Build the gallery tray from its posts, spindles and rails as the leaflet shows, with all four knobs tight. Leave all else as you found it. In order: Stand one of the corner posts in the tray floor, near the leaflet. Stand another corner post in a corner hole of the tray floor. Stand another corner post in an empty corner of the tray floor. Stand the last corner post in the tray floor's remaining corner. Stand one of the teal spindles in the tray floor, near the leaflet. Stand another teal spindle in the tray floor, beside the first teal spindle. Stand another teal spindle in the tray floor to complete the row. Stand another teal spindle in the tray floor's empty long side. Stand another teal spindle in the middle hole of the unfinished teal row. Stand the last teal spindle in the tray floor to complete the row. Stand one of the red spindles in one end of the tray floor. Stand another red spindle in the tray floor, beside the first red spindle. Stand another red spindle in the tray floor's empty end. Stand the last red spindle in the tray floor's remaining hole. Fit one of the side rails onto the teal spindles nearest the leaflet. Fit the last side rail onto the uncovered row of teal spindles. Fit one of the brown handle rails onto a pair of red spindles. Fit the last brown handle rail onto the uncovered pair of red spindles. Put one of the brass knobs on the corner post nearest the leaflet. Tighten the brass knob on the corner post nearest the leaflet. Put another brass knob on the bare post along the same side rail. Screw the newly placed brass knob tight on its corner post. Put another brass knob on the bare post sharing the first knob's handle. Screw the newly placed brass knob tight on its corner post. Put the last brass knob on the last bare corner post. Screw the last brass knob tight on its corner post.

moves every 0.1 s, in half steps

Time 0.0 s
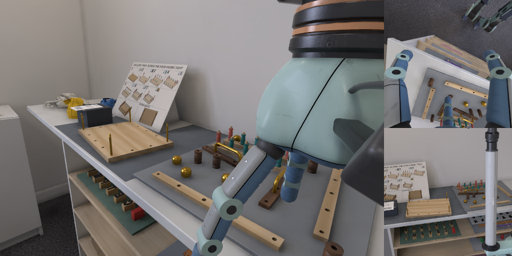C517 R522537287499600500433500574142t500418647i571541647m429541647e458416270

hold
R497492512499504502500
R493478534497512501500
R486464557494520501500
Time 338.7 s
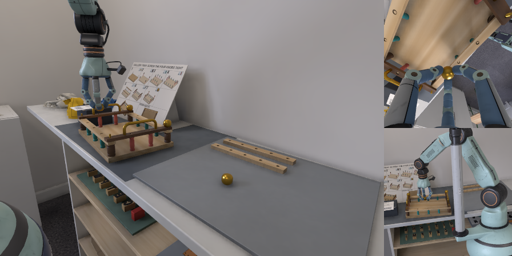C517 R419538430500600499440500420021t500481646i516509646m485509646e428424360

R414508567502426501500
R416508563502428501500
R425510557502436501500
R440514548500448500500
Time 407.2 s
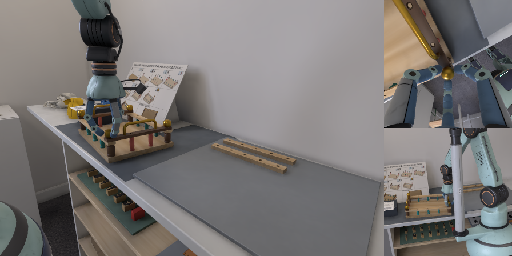C517 R442548393500600499472499404026t500479647i518511647m482510647e437415342

Ri496498500m505497500
Rt500499500i496497500m501500499
Rt500503498i497498498m505497497
Rt500507497i493496496m509495495
R500500500500508500500t500508497i493496496m510494496
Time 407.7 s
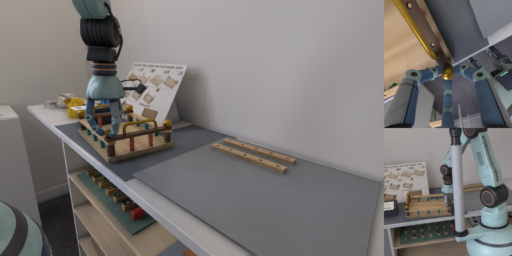C517 R442548393500600499471499404022t500481646i516509646m483510647e437415342

R500500500500546500500
R500500500500588500500
R500500500500606500500i492496497
R501500498500610500500t500508497i491496496m509493495
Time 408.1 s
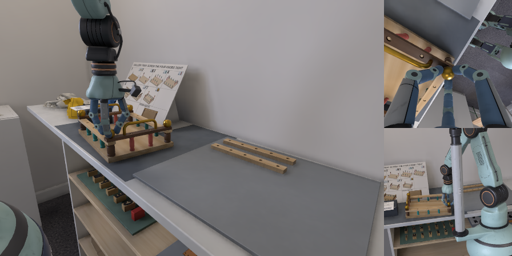C517 R442548393500600500420499440022t500481646i517509646m484510647e437415341

R503500499500610500500i490495495m510492494
R502500501502612501500t500509497i489495495m511491494
R500500500502610501500
R500500500499610502500
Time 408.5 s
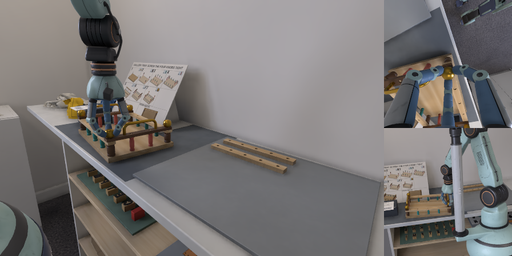C517 R442548393500600501402500520021t500482647i516509646m484510647e437414341

R500500500499612502500t500508496
R500500500500612500500
R500500500500610500500
R502500501502612501500
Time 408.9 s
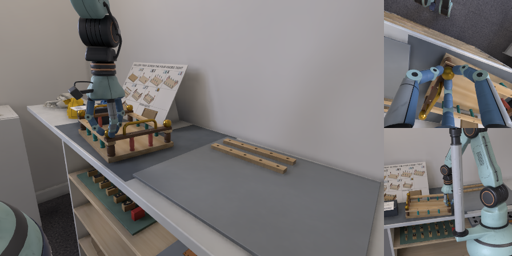C517 R442548393500600500450500586021t500482646i516509646m484510647e437414341

R502500501502610501500
R501500498501610503500
R501500498501612503500
R500500500499612502500
